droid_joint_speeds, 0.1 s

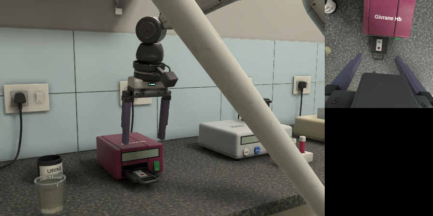R joints -40 10 18 86 -8 59 48, 365 266 125, 18 -1 -98, -8 -100 0, 80. Camera -253 612 285, 83 -53 -13, -54 -84 0

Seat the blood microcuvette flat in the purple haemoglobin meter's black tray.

done
